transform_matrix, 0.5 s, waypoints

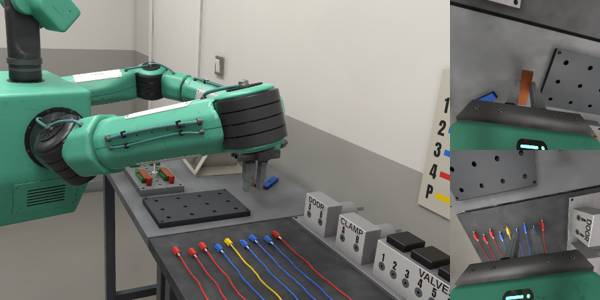R 492 -321 134, 0 0 -100, 98 -20 0, 26. L 639 -163 65, 0 1 -100, -99 17 0, 21. Base. Camera -220 -1151 549, 57 77 -29, 81 -58 6
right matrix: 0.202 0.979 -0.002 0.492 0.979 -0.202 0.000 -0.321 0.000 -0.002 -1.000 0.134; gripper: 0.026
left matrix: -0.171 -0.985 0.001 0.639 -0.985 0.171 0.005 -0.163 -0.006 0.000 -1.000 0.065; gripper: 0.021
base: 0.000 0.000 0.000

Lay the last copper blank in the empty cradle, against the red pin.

right matrix: 0.202 0.979 -0.003 0.493 0.979 -0.202 0.000 -0.321 -0.001 -0.003 -1.000 0.134
left matrix: -0.170 -0.986 0.000 0.609 -0.985 0.170 0.005 -0.067 -0.005 0.001 -1.000 0.108; gripper: 0.010
